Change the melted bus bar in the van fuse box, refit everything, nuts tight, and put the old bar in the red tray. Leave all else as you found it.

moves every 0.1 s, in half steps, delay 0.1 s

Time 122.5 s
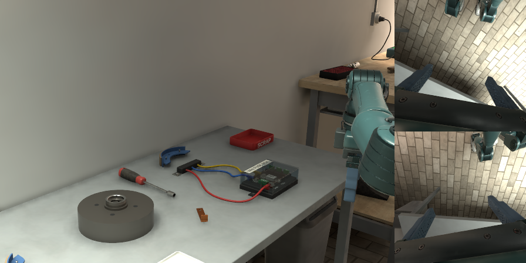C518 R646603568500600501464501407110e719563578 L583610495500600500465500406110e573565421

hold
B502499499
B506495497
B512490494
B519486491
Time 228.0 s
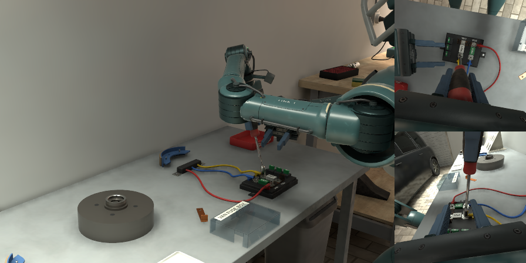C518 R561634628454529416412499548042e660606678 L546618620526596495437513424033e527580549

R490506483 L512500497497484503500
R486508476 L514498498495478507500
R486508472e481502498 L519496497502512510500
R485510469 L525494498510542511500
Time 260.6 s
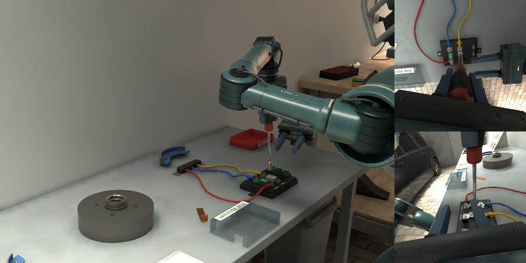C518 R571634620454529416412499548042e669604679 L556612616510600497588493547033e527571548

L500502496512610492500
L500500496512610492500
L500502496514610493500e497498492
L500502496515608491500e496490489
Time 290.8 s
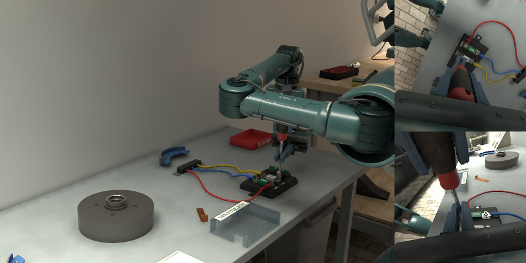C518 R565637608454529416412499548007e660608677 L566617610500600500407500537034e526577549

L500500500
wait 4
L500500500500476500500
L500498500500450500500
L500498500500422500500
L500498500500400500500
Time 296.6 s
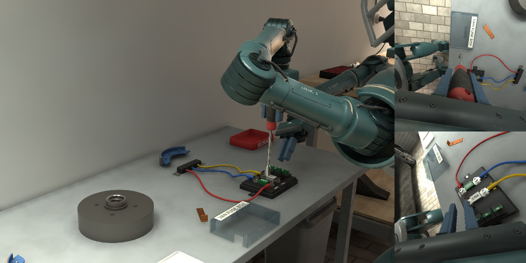C518 R569641615464571439453542577016e652581681 L549593560499600500430500571034e527553490

R496520489524558441500 L480480445498496499500
R495518491527564449500e405420443 L488490473
R497518492532566453500e404428429 L496496489
R497516492534568458500
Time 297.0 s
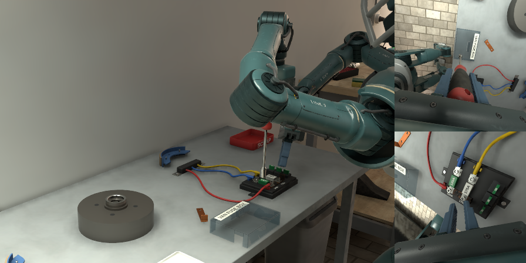C518 R568645613480592467509536593016e632561672 L545588547500600500428500569034e531558478

R497514492535566465500
R497510492528550477500
R498506495519534487500
R499504497510518493500
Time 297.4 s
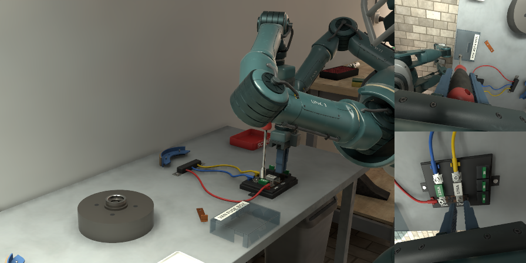C518 R567648611496600496556505583016e614550654 L545588546500600499428501569034e531558478

R501502498503506497500
hold
hold
R500506500
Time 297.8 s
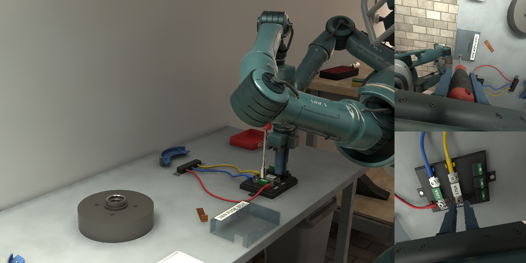C518 R567648611500600501563499578016e612550651 L545588547500600499428500569034e531558478

R499514497
R499522497
R498524499499500502500
R498518499
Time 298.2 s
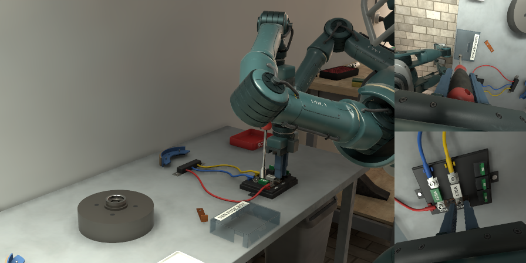C518 R567652611500600501563500578016e610551650 L545588547500600499428500569034e531558478

R500510500500500500484
R500504500
hold
hold
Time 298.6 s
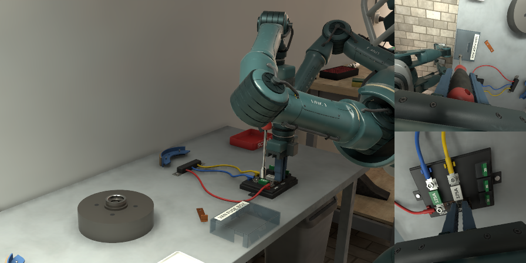C518 R567654611499600501563500578009e609553650 L545588547500600499428500569034e531558478

R500500500500498500500
R500500500500488500500
R500500500500476500500
R502498501500462500500
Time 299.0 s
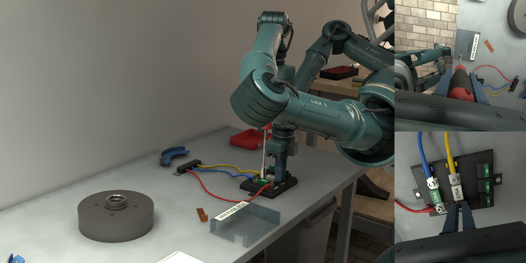C518 R567654611499600501558500582009e609553651 L545588547500600499428500569034e531558478

R502496501500456500500
R500496500500466500500
R500498500500482500500
hold
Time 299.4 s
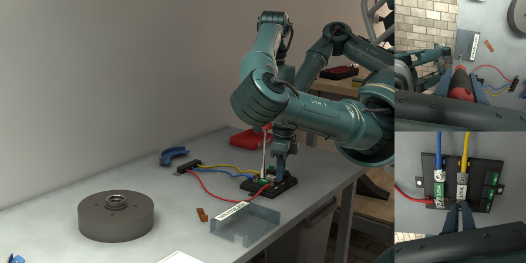C518 R567653611499600501534500594009e610554652 L545588547500600499428500569034e531558478

hold
R502494501
R504488500
R522482501
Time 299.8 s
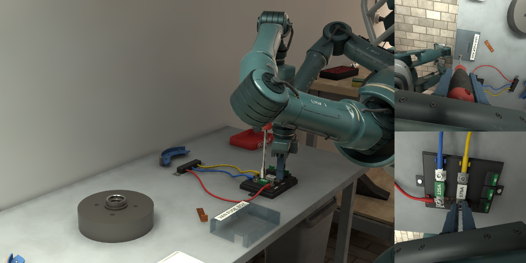C518 R567652611499600501533500594009e611554653 L545588547500600499428500569034e531558478

R546480500
R572490501
R582506501e530472511
R564526500
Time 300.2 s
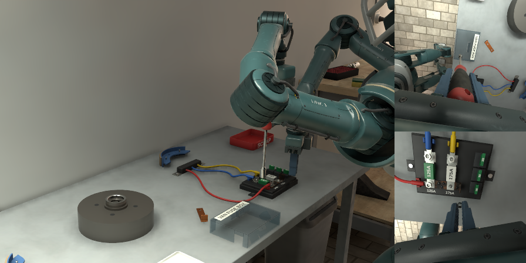C518 R579650611499600501533500594009e616549655 L545588547500600499428500569034e531558478

R535542500e495524511
R516548498e487550519
R504542500498500499500e492554523
R500528500e496542518
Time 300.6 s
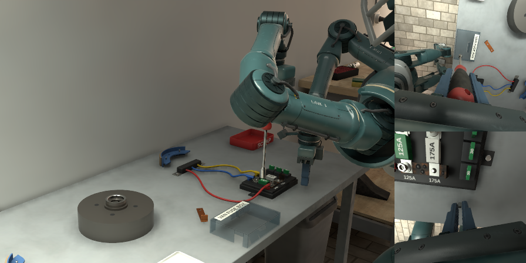C518 R586659611499600500533500594009e616553657 L545588547500600499428500569034e531558478

R500514500500500500510e500526511 L500500500
R500504500500500500507e500512504
Re500504500
hold
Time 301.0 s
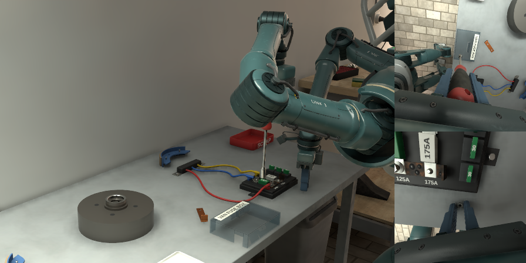C518 R586662611499600500533500594016e616559660 L545588547500600499428500569034e531558478

hold
R500500500
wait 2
R500492500
R500480500
R500464500
R497452501
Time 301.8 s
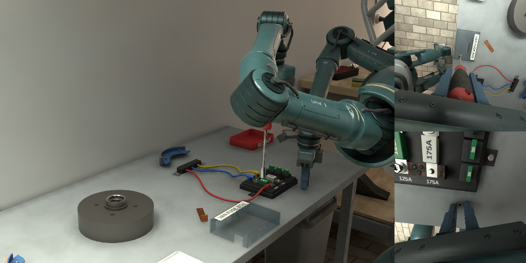C518 R586660611499600500533500594016e617558660 L545588547500600499428500569034e531558478

R485452504499508497500
R467460510495520496500
R438474516491534491500
R414488521489548486500
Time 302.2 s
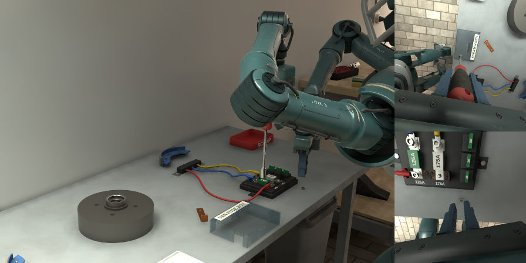C518 R582650612501600498540501592016e621554662 L545588547500600499428500569034e531558478

R404496523489554484500
R409498523489552484500
R429500517492540488500
R453500512495526491500
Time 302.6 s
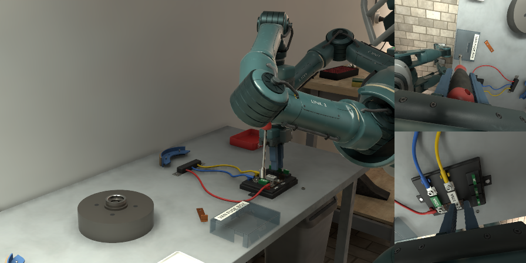C518 R563647617510599487571502570016e614561660 L545588547500600499428500569034e531558478

R478500506
R495500502
R499500502502500501500
hold
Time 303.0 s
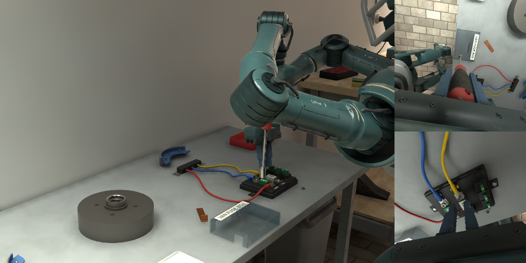C518 R557648618512598483579501561016e611564658 L545588547500600499428500569034e531558478

hold
R500506500
R500514500
R500522500
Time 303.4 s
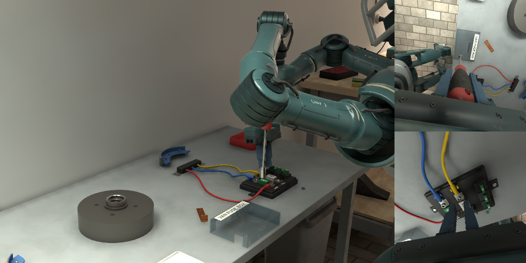C518 R557648618512598484579500561016e611564658 L545588547500600499428500569034e531558478

R500524500
R500518500
R500510500500500500484
hold
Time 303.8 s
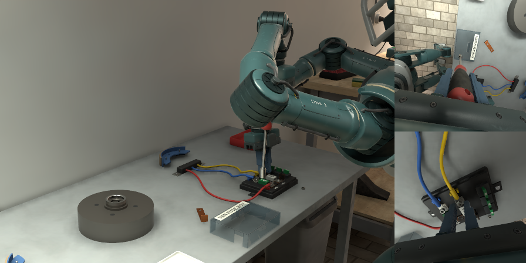C518 R557652618512598484579500561016e610567658 L545588547500600499428500569034e531558478

hold
hold
R500500500500498500500
R502500501500484500500
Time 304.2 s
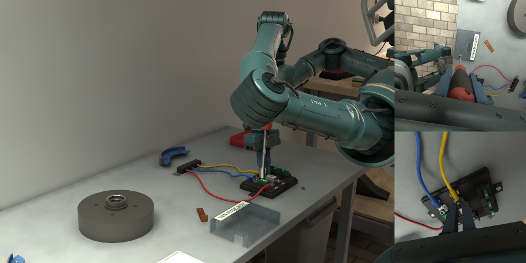C518 R557653618512598484579500561009e610567658 L545588547500600499428500569034e531558478

R502500501500468500500
R502498501500450500500
R501498503500440500500
R499496502500454500500
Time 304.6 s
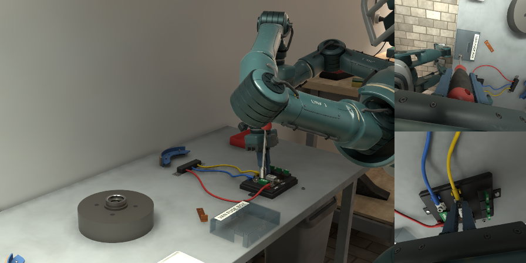C518 R557653619515598487563500578009e609568657 L545588547500600499428500569034e531558478

R500496500500476500500
R500498500500490500500
hold
hold
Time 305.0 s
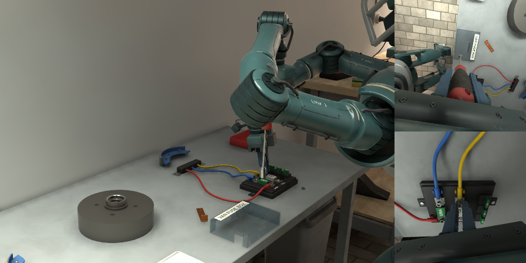C518 R557652619518598491543500590009e608569655 L545588547500600499428500569034e531558478

R500496500
R503490497
R518486488e506478501
R536484479
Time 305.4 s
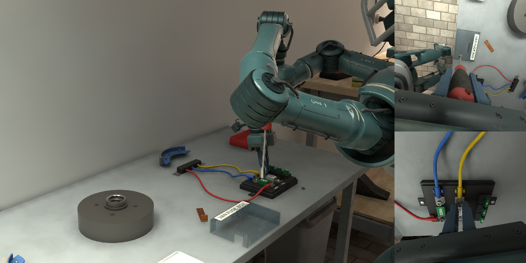C518 R557651619518598491543500590009e608568656 L545588547500600499428500569034e531558478

R563488462
R581496450
R581506450
R567516457
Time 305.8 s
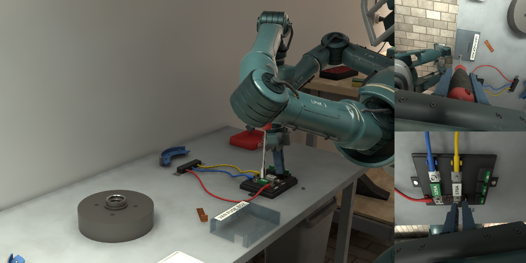C518 R570649611518598492543500590009e612562657 L545588547500600499428501569034e531558478

R543532471
R522544486
R509544495
R501536498
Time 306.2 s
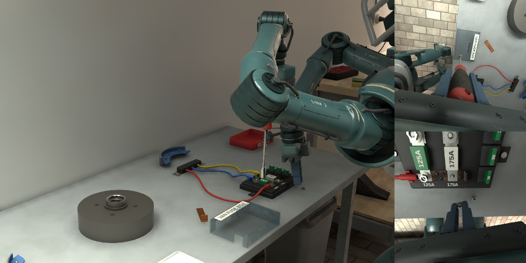C518 R580656604518598492543500590009e611563657 L545588547500600499428500569034e531558478

R500524500
R500512500500500500510
R500504500500500500507
hold
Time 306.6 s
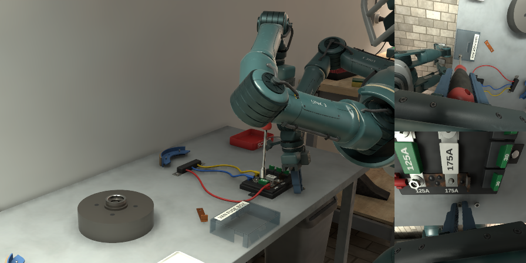C518 R580661604518598492543500590014e610566657 L545588547500600499428500569034e531558478

hold
hold
hold
R500490500
R500480500
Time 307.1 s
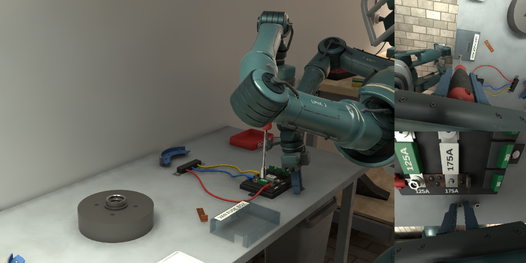C518 R580661604518598492543500590016e610566657 L545588547500600499428500569034e531558478

R500466500
R497454501
R485452504500506500500
R469458506500514500500
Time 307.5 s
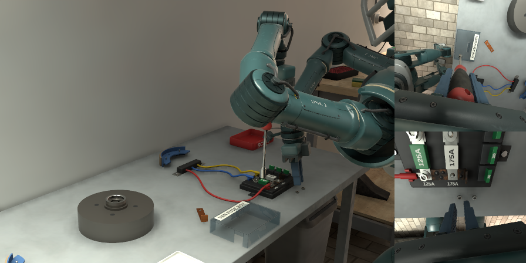C518 R580653604518598492543500590016e612562658 L545588547500600499428500569034e531558478

R438474512500528500500
R413488519500540500500
R402496520500544500500
R403500521500544500500
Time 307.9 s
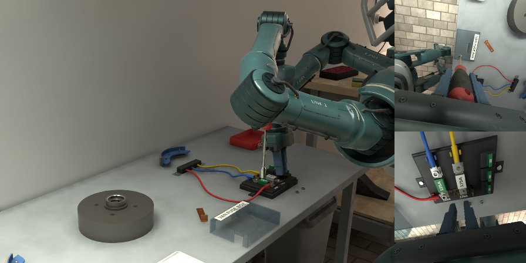C518 R565648607516598487563500577016e610562656 L545588547500600499428500569034e531558478

R426500515500534500500
R453500508499520502500
R477500503501510503500
hold
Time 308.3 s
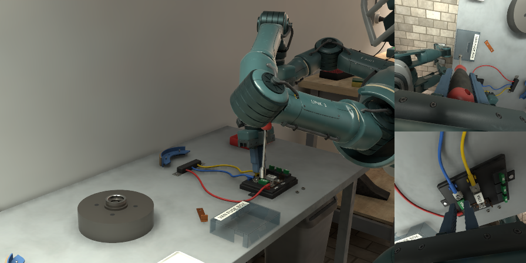C518 R551647610512598484579500562016e605566652 L545588547500600499428500569034e531558478

R499500502
hold
R500502500
R500506500
R502514501
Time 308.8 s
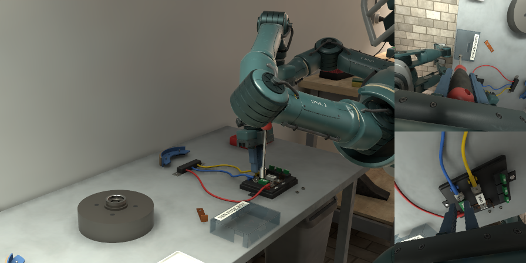C518 R550648610512598484579500561016e605566651 L545588547500600499428500569034e531558478

R502520501e495504496
R501524498
R500518500
R500510500498500499484
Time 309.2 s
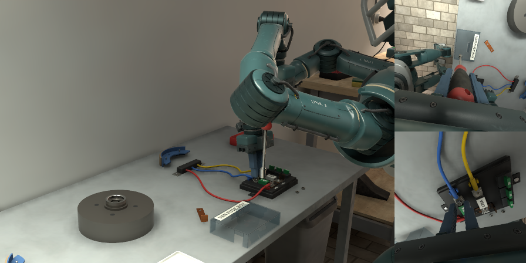C518 R550652610512598484579500561016e604567651 L545588547500600499428500569034e531558478

R500504500
R500502500500500500500
hold
R500502500500498500500
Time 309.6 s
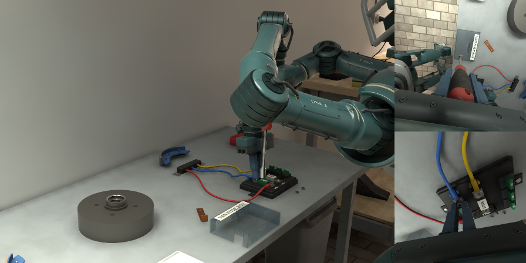C518 R550653610512598484579501561009e604568651 L545588547500600499428500569034e531558478

R502500501502484501500
R502500501502468501500
R502500501501450498500
R501498503501440498500
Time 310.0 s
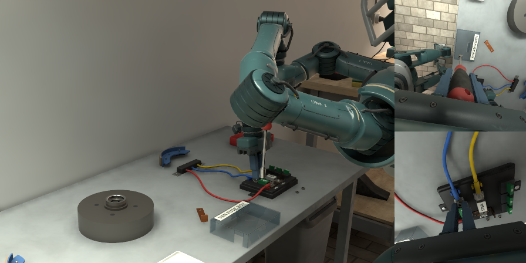C518 R550653610514598487567500574009e603569650 L545588547500600499428500569034e531558478

R501496503500454500500
R502496501500474500500
hold
hold
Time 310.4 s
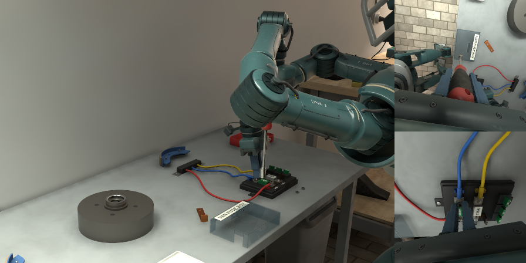C518 R551652611518598492543500590009e602570648 L545588547500600499428500569034e531558478

hold
R500494500
R503490499
R517486490
R538486479
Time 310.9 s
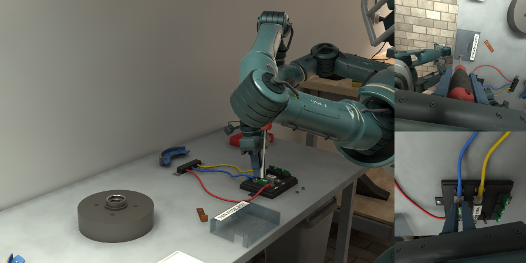C518 R551651611518598492543500590009e602570648 L545588547500600499428500569034e531558478

R564488465
R584494454
R584504454498500499500
R572516462
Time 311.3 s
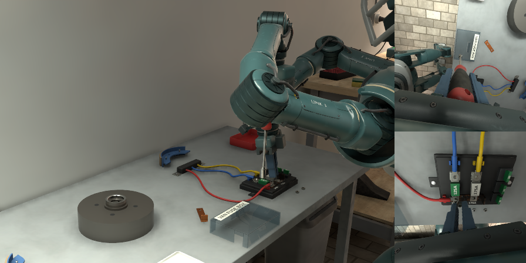C518 R564649603518598492543500590009e606564651 L545588547500600499428501569034e531558478

R545532476e497500497
R523544488
R509546495
R501538498
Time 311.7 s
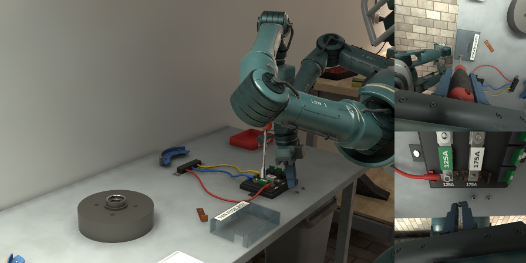C518 R575655598518598491543500590009e606564652 L545588547500600499428500569034e531558478

R498524499
R500510500500500500510
R500504500500500500507
hold
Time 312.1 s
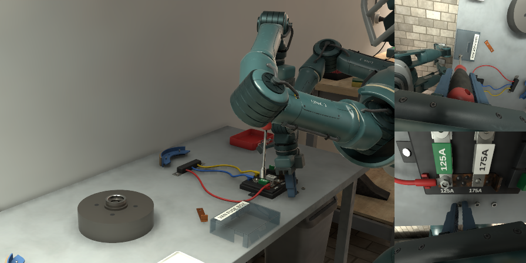C518 R575661597518598491543500590014e604567651 L545588547500600499428500569034e531558478

R500500500
hold
hold
R500490500
R500480500
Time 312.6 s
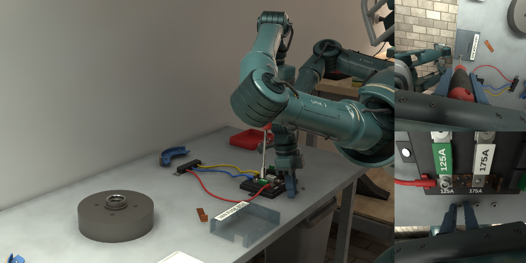C518 R575661597518598491543500590016e604567651 L545588547500600499428500569034e531558478

R500466500
R499454502500498500500
R494452504498488504500
R489458506499476506500
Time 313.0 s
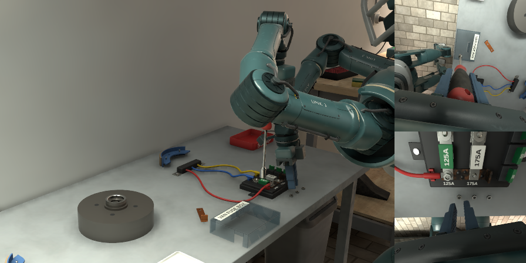C518 R575653598518598491541500591016e606563652 L545588547500600499428500569034e531558478

R479474508498454510500
R469488510495436515500
R465498515496424518500
R462500516498418519500
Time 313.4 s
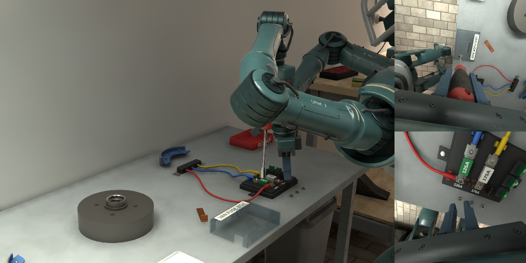C518 R569648600511599495503505600016e608561653 L545588547500600499428500569034e531558478

R462500516500420515500
R466500513502426514500
R474500510503444512500e497500497
R484500506501466507500e499496497
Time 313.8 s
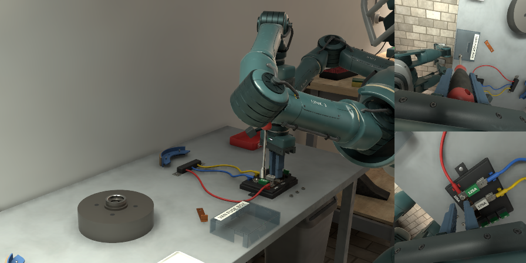C518 R562648603501600500448501585016e607564654 L545588547500600499428500569034e531558478

R492500503501484503500
hold
hold
R500506500500500500500
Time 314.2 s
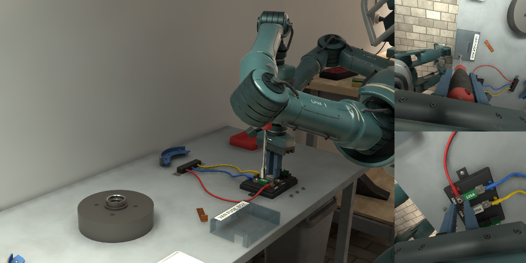C518 R560648603499600501439499579016e607564653 L545588547500600499428500569034e531558478

R500514500
R500522500
R502524501
R502518501
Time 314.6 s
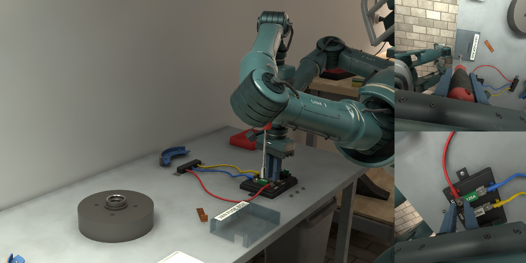C518 R560651603499600500439499579016e607565653 L545588547500600499428500569034e531558478

R500510500500500500484
hold
hold
hold
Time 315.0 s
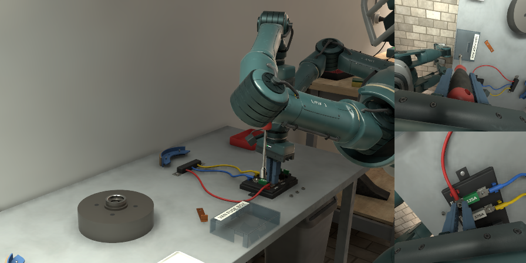C518 R560653604499600501439499579009e606567653 L545588547500600499428500569034e531558478

R500500500500498500500
R500500500500484500500
R500500500500468500500
R497500501500450500500
R497498501498438499500
